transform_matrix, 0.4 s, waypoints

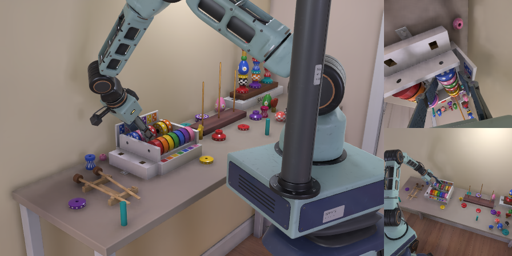R 581 167 81, 37 -51 -78, 91 37 19, 62. Base. Camera -613 630 591, 82 -44 -36, -47 -88 1
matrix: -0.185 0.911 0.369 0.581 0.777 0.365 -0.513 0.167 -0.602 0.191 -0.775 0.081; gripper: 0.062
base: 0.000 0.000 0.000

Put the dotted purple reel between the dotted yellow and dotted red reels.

matrix: -0.185 0.910 0.372 0.579 0.777 0.367 -0.512 0.167 -0.602 0.194 -0.775 0.089; gripper: 0.057
